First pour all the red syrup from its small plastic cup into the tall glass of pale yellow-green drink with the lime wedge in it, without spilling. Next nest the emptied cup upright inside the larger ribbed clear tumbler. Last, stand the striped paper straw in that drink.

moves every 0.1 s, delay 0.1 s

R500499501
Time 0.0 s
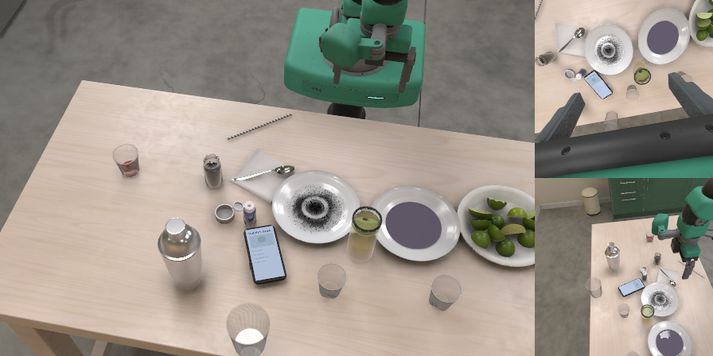C554 R547698449499600500598501481110e553631508

R497501502500501500500
R492503503499501501500
R484508506497503502500
R475513509495505503500
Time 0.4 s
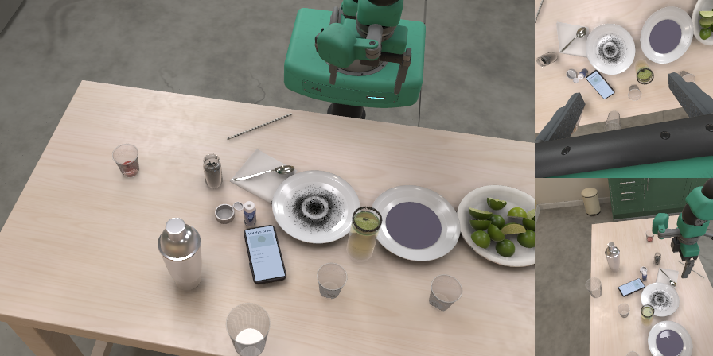C554 R544700449498600499598502479110e553631509

R466517513494507504500
R460519514492508506500
R457523516492508506500
R456522516492508506497
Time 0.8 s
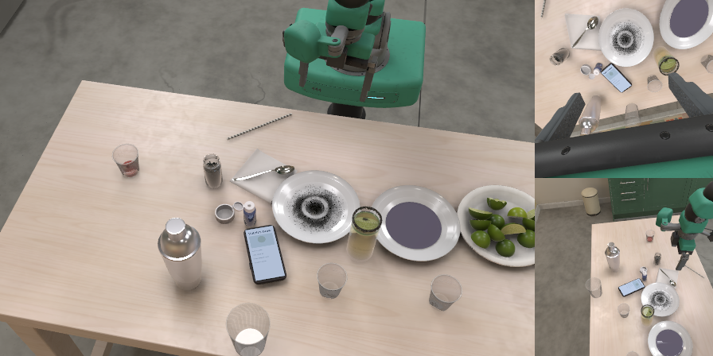C554 R528709455491599490595505468110e548632518

R455521516492509506500
R456522516492509506496
R455523516492509507500
R455521516491509507500
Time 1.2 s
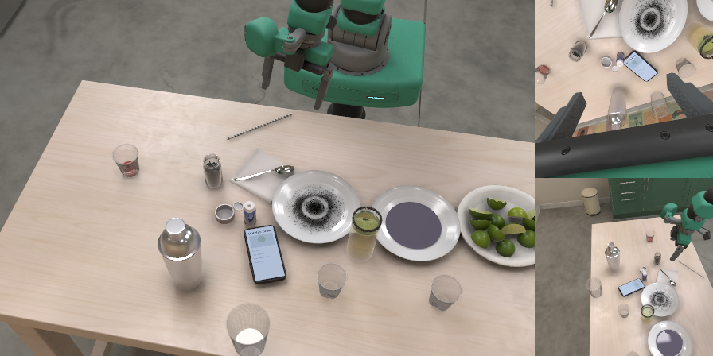C554 R508720462482596480589508455106e542635526

R455522516492508506500
R455522516492508506500
R455522516492509507497
R455522517492509507500
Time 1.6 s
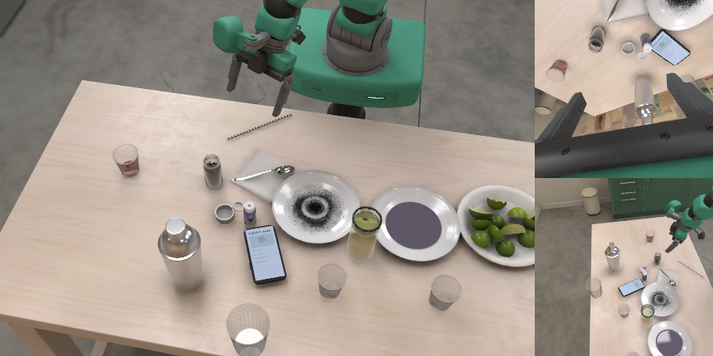C554 R488731469470591472582509443103e536639531

R455522516492509506500
R454522516492509506500
R455522517492509507500
R455521517492509507500
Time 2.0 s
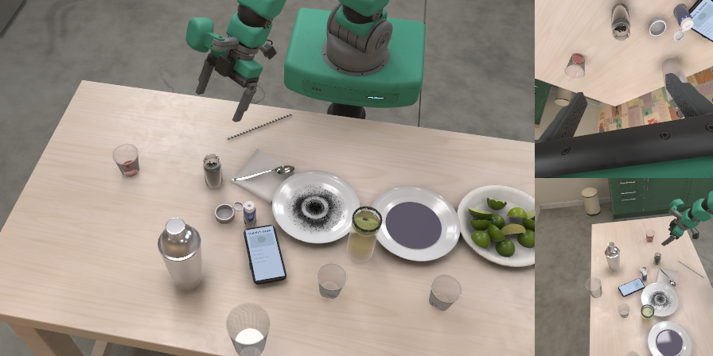C554 R466743477458584466571508430103e525647531

R454521517492509507500
R454523518492510506497
R455522518492510506500
R454521517492509507500
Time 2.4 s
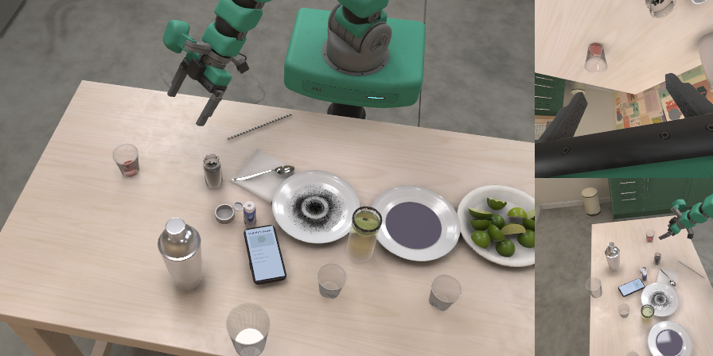C554 R449752483448577463562504421101e516654530

R457523514493508507500
R459523510494507506500
R464525503495505504500
R468526496497503503500
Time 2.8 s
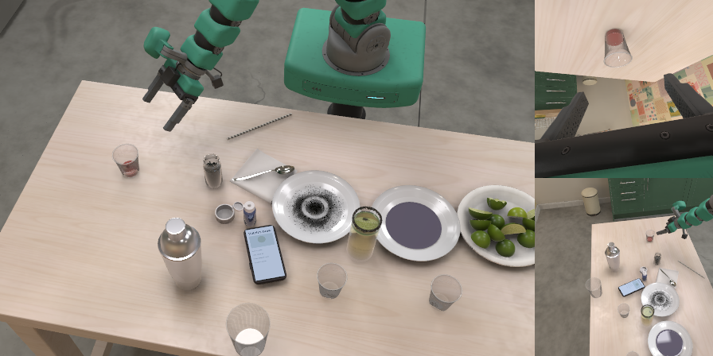C554 R430763488438569462553501415100e500665528

R474526492499502502500
R479523491
R485518493
R490510494
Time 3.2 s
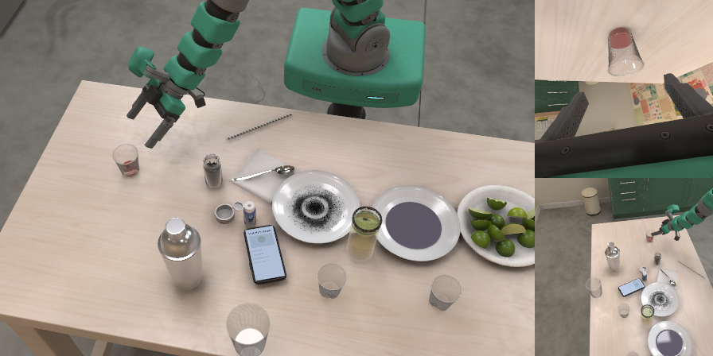C554 R419775485437568462551500414100e487676522

R495505496
hold
hold
hold
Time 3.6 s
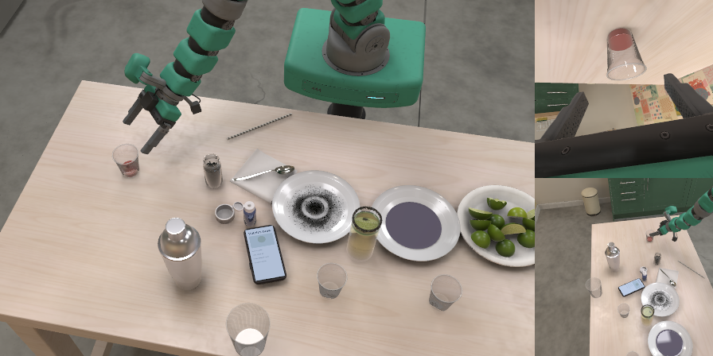C554 R418777483436567462551500414100e485679519

hold
hold
R500498501
hold
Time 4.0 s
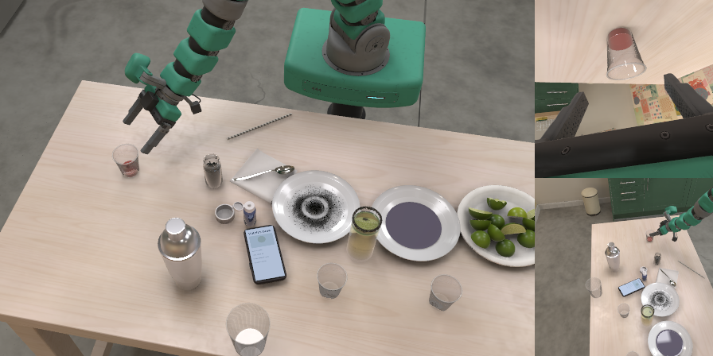C554 R418777483436567462551500414100e485679519

R500498500
hold
hold
R498502499500500500496
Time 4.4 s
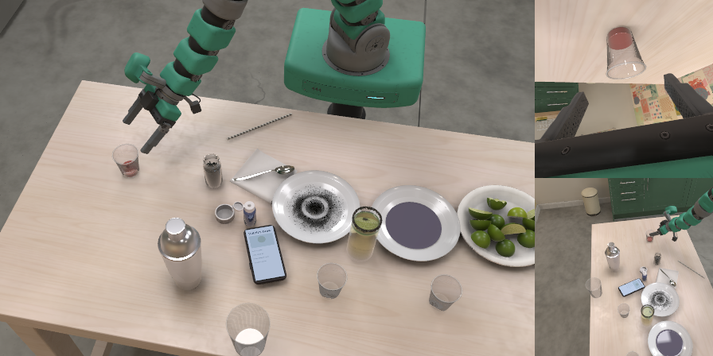C554 R417777483436567462551500414100e485679520

R495505497500500500488
R491510494
R489513491499501501485
R488515490
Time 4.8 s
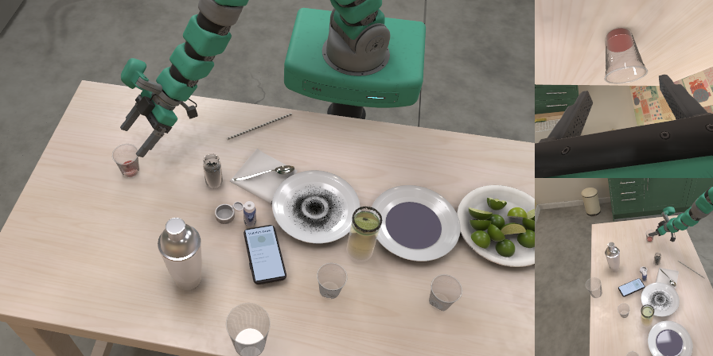C554 R414780481436567462551500414080e482682518

R488514491500500500496
R490510494
R494506496
R498503498
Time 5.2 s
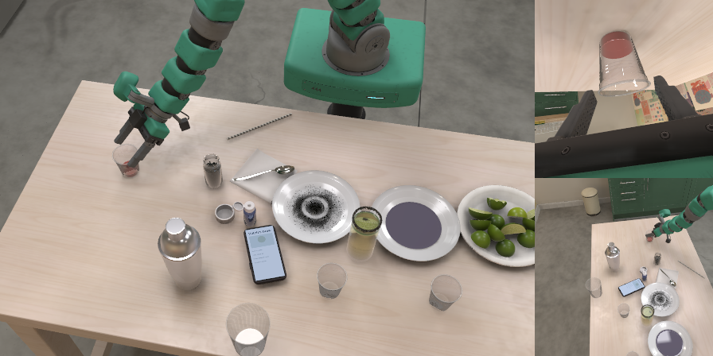C554 R410786477436567462551500414076e478688514

hold
hold
hold
hold
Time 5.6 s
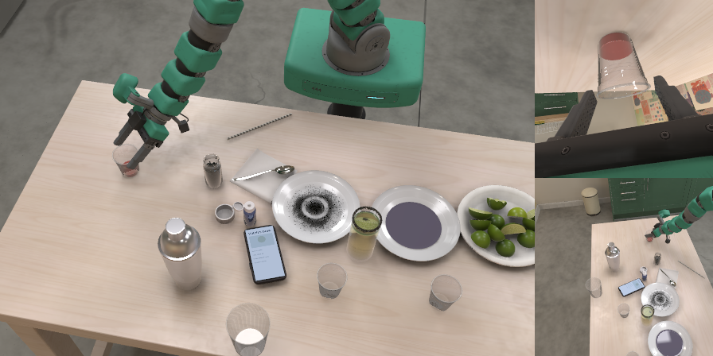C554 R409787477436567462551500414076e477689513

hold
R500499501500500500497
R500499501500500500496
hold
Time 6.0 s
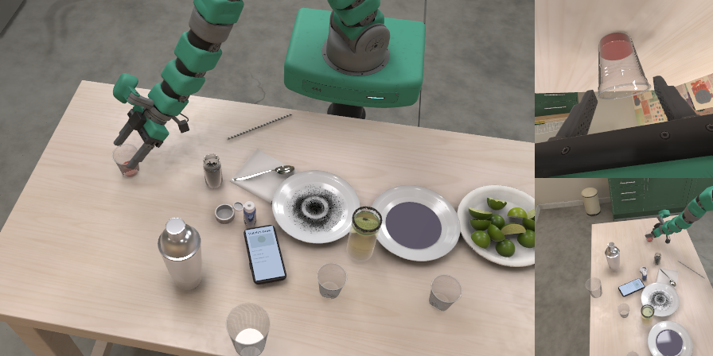C554 R409787477436567462551500414072e477689513

R500499500500500500497
hold
R500498500500500500497
hold
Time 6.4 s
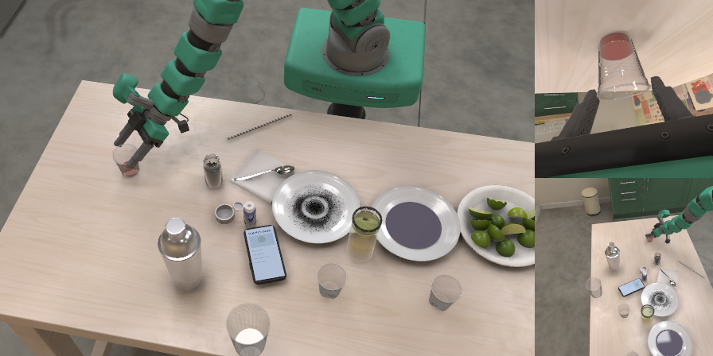C554 R409787477436567462551500414066e477689513

R500499501500500500497
hold
R500499500500500500497
hold
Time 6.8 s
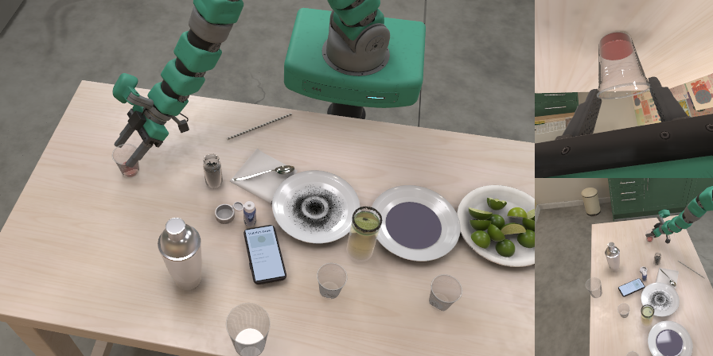C554 R409787477436567462551500414061e477689513

R501499500500500500497
hold
hold
R500497501500500500497
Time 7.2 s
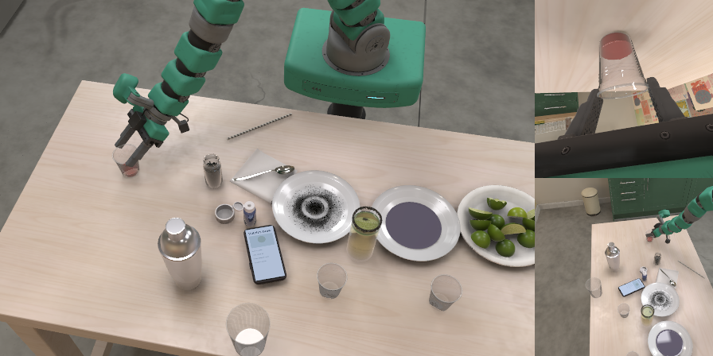C554 R409787477436567462551500414059e477689513

R500495501
R500490501
R502484501
R506476501
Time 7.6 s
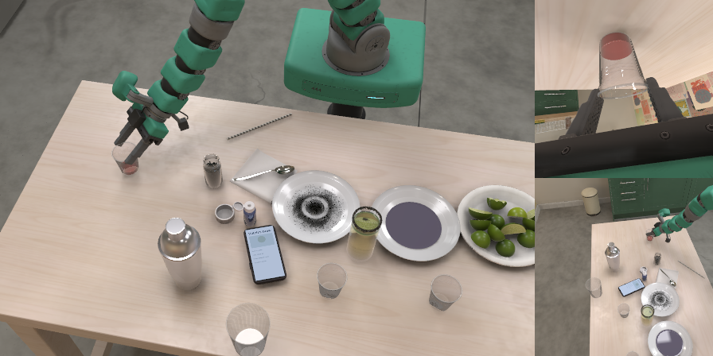C554 R409784477436567462551500414057e478688513

R511470501
R518467497500499500500
R526467490500498499500
R532467482500497499500
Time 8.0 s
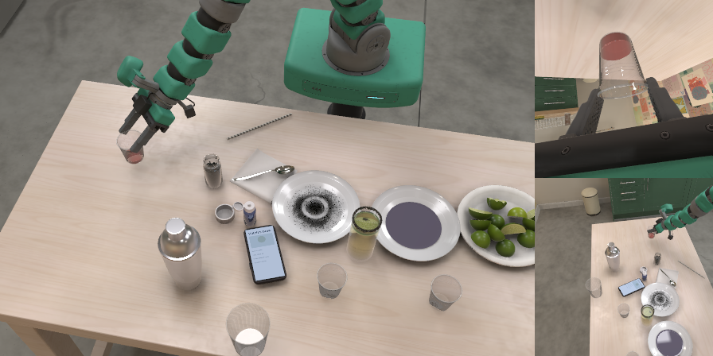C554 R418770475436567461552500414057e489675516

R537470478500496499500
R540471475500496499500
R542472474500495498500
R542474474500495498500
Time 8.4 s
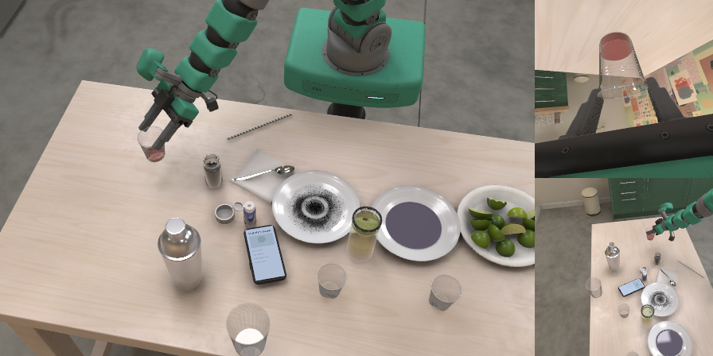C554 R435757465440567458557499418057e506665512

R543476476500496499500
R546481476500496499500
R548484477500495498500
R549488478500495498500
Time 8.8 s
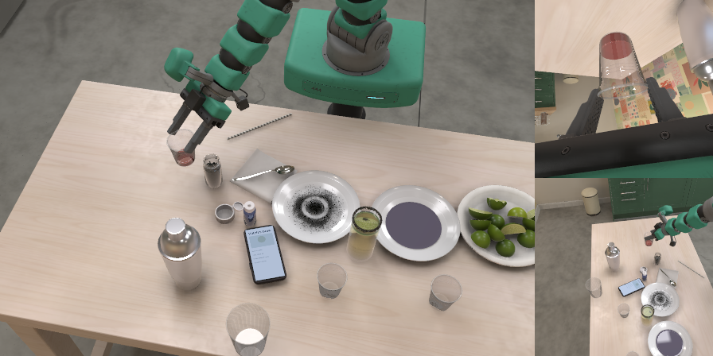C554 R453750456442568455561499421057e520660509

R550492479500496499500
R552493479500496498500
R553493480500495498500
R552494480500495498500
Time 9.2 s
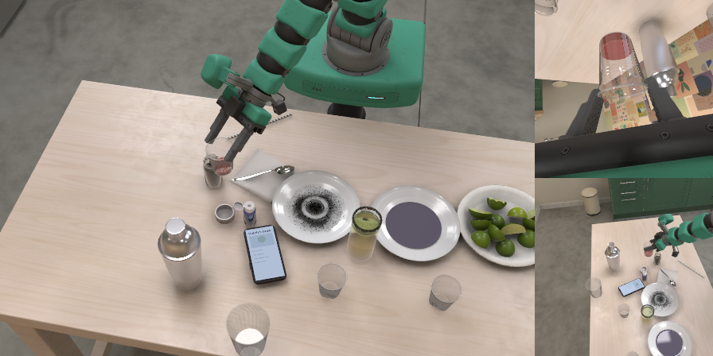C554 R478746446447569450566497425057e543657506

R552494480500496498500
R552493479500496499500
R553492479500495499500
R552493480500495498500
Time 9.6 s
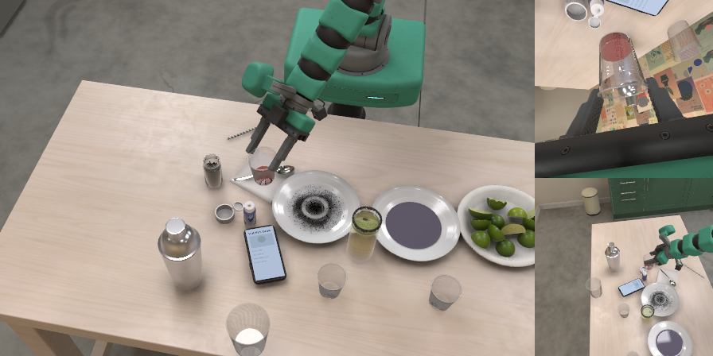C554 R501744437451569447571496429057e562657504

R551493480500496498500
R552493480500496498500
R552495481500495498500
R552497483500495498500
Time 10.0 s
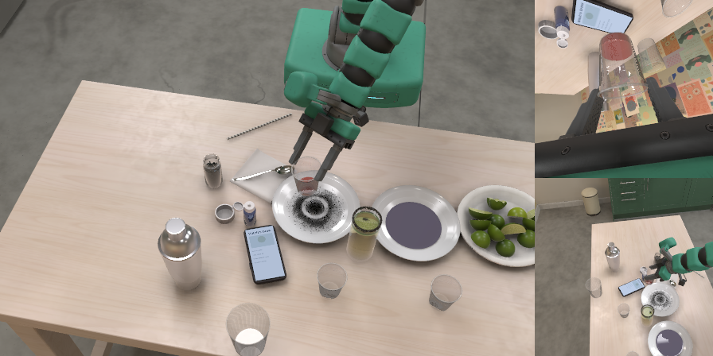C554 R523742428455570444575495434057e579658504

R553501485500495499500
R553507488500495499500
R553512491500496498500
R554514492500496498500
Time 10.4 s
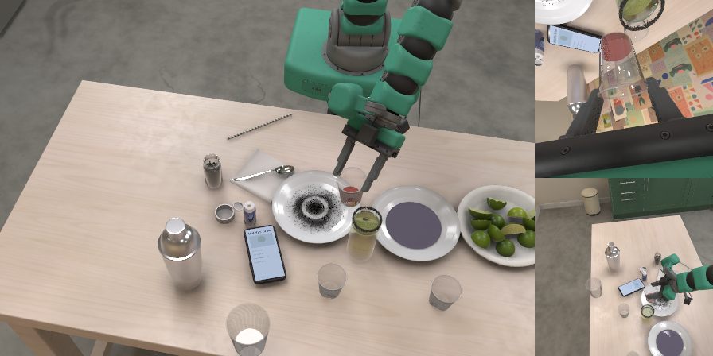C554 R546745423460571442578494438057e594664505

R553514493500495498500
R549513493500496498500
R542512493500499496500
R530510493500502494500
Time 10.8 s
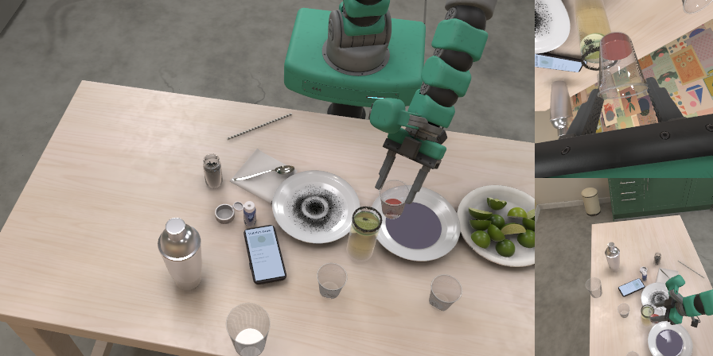C554 R567751420464571440581492441057e607671506

R516507492500506491500
R503504491499509489500e491496485
R495502492499512488500
R491500492499513487500
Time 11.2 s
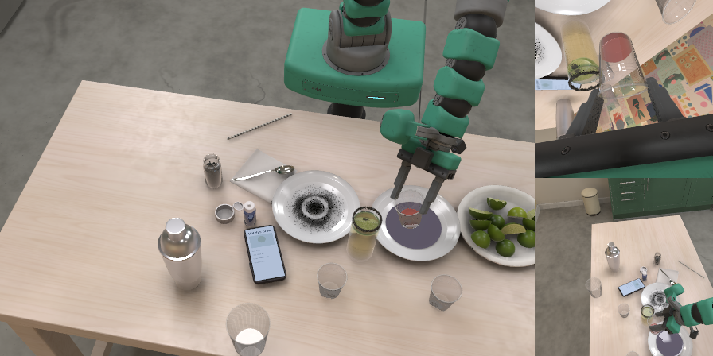C554 R570754416467576444569480431058e606671501

R491499492498513487500
R490500493498514488500
R491501495497514489500
R491501496496515489500
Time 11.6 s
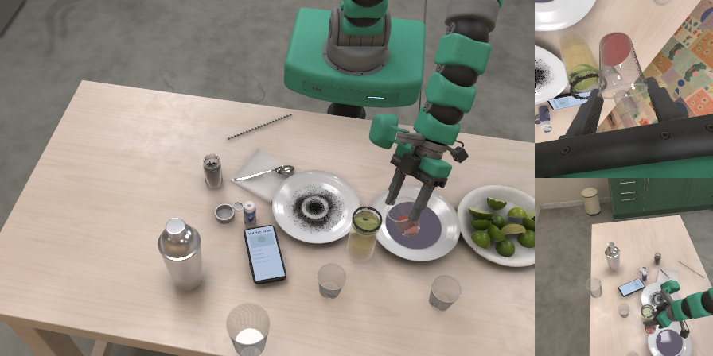C554 R566755413469580448551468420058e601670497

R491500497496515490500
R492499497496514491500
R492499496495515491500
R492500497495514491500
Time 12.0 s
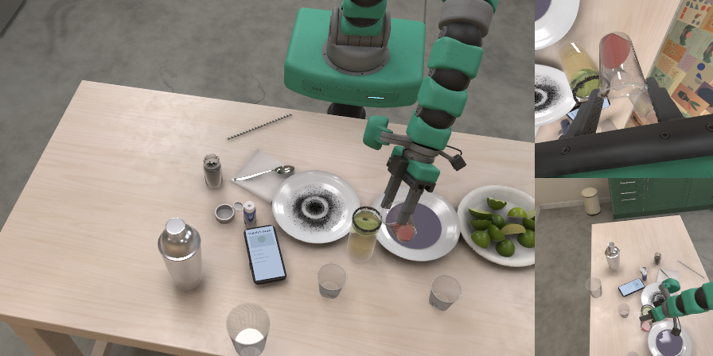C554 R562755411470581450522455414058e598671493

R493500498496512492500
R494499499497510494500
R496499499498507496500
R498499500499503498500
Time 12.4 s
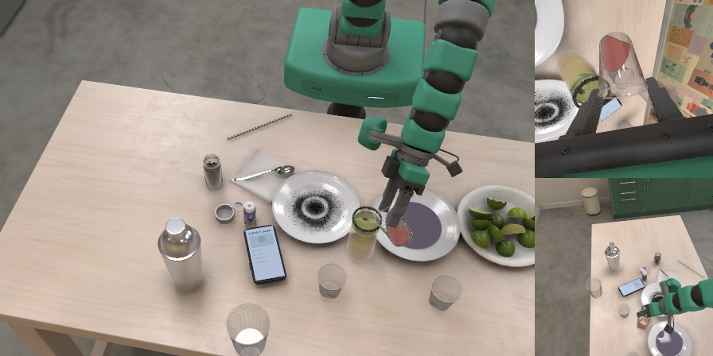C554 R559756410470582450504449414057e597672492

R499499501499501499500
hold
hold
hold
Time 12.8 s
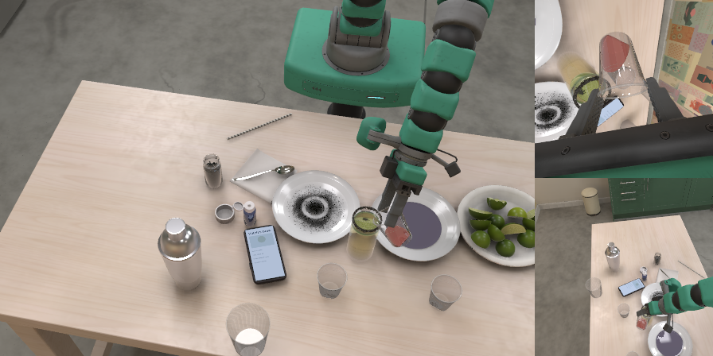C554 R559756410470581450503449414057e597672492

R499499500499502499500
R498499500498505497500
R497499501495508496500
R495500501493511494500
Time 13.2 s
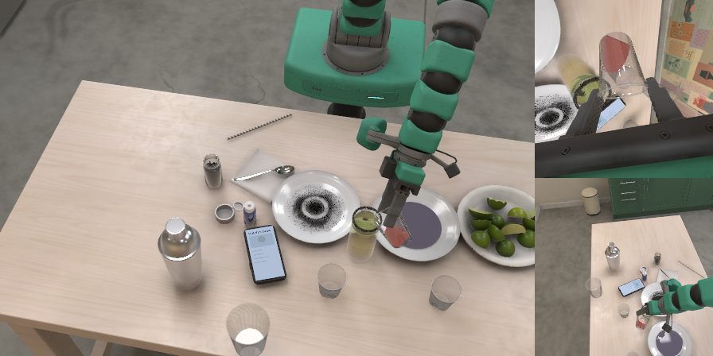C554 R558756410470581449495445417057e597672492

R495500501493513493500
R495500501493514493500
R496500502491514494500
R495500502491513494500
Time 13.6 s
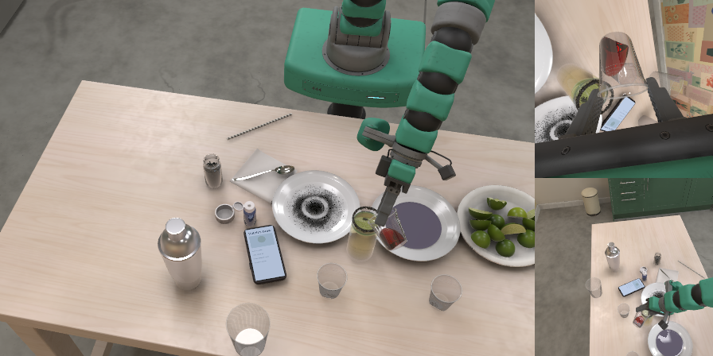C554 R556757411467577446472437428058e599675494

R495500502490513494500
R495500502489513494500
R497500503489511495500
R497499502489510496500
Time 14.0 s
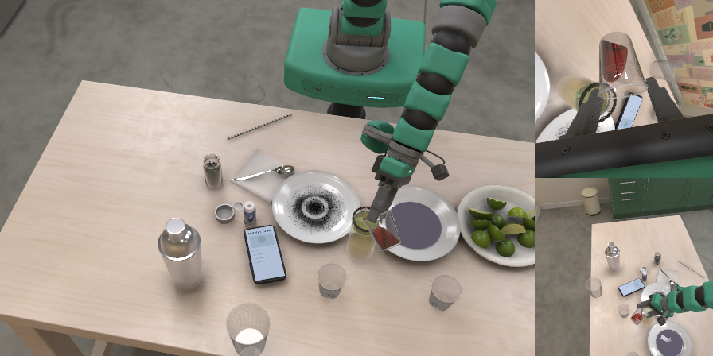C554 R554757411464572441455431443058e601677495

R497500504490510496500
R498500503490509497500
R498500503489508497500
R498499503489508497500
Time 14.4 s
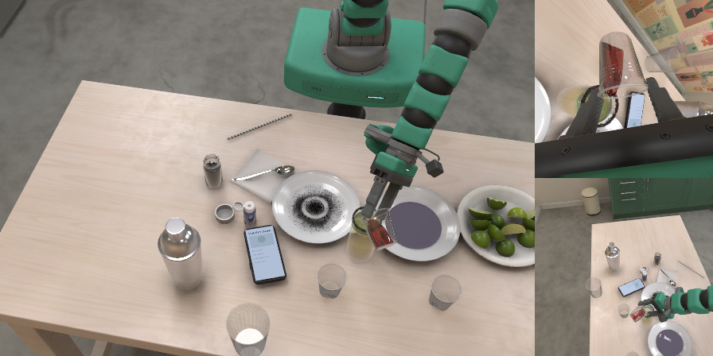C554 R553757412459562433443426465058e604681498

R497499504490507498500
R499498503489506499500
R499498503489506498500
R499498504489506498500e504505500
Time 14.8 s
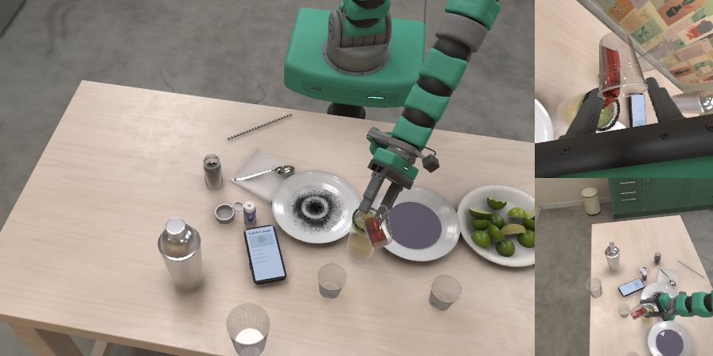C554 R552757413455553428437424484058e606682498

R498498505488506499500e503506498
R499498504487505499500e500505495
R499499504487504499500
R499500504486504500500
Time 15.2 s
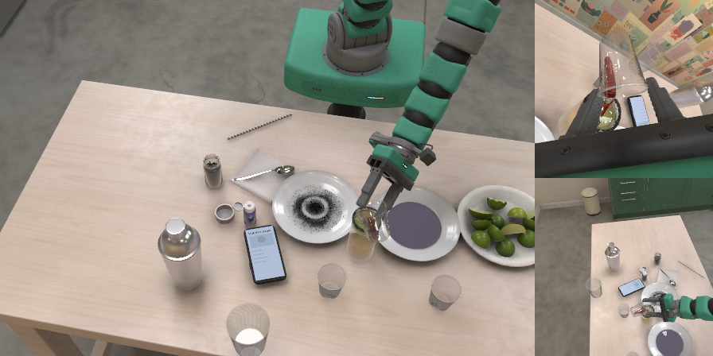C554 R551756414451541423435424501058e606683497

R499501505485505500500
R500500505485504499500
R501498504489503500500e504513492
R500499503493502500500e505511495
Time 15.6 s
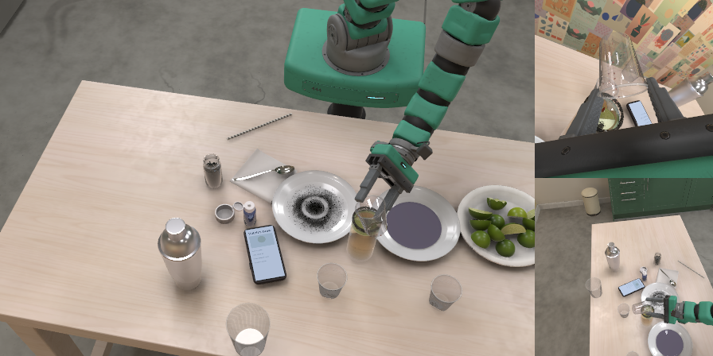C554 R551757416447525419435427521057e605687493

R500500502496501500500
hold
hold
R500499501
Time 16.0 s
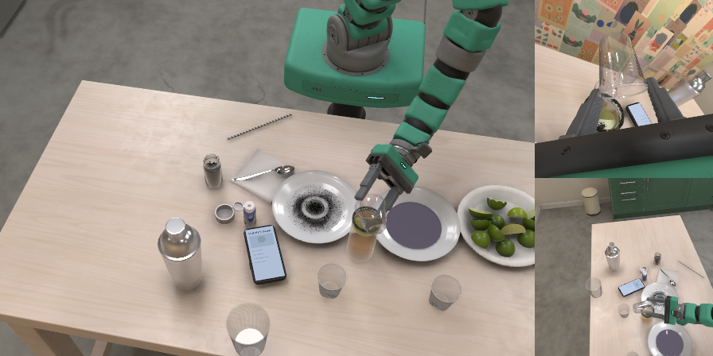C554 R551757417446521419435428525057e606690491

hold
hold
R500498499503499500500
R501498498506498500500
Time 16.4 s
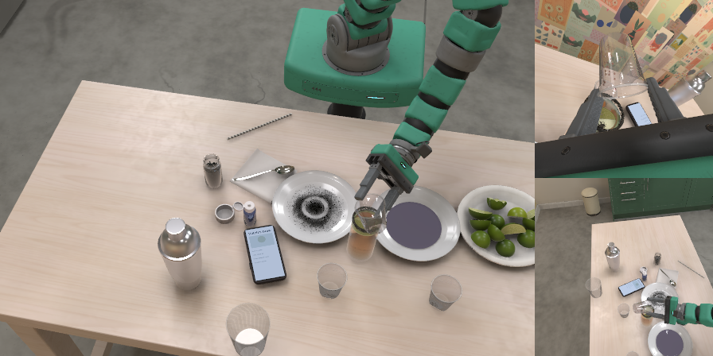C554 R551757417446522419435428523057e606689492

R501497497512496501500
R501498495518494502500
R501496495521493502500
R503494494522492503500
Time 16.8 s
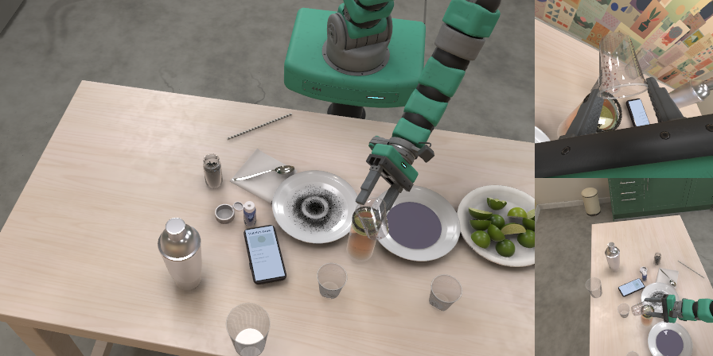C554 R551756415450537422436423504057e605685495

R503494494523490503500
R504493494524488504500
R504491495524486506500
R505491495522483507500
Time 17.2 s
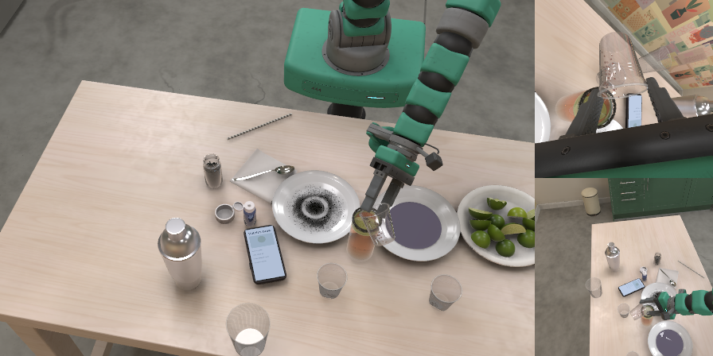C554 R553755413458560432444424467057e606681500

R505491495520481508500
R507490496518480509500
R506491497517479509500
R503492496516479510500
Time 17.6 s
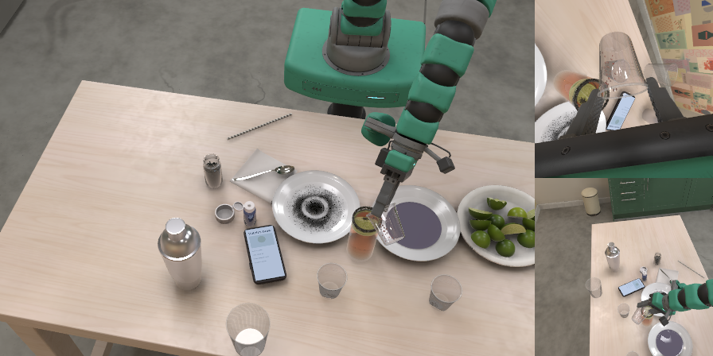C554 R556751411467576444472436429057e599672496

R494494491513478512500
R483495483510478513500
R468496475508478515500
R456498468506478517500
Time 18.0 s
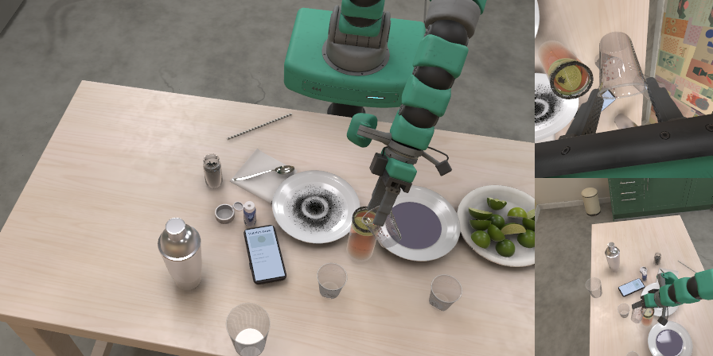C554 R550750406468579448506447415057e592669491

R448499464504477518500
R446499462503477518500
R446498463503478518500
R447498463502478518500
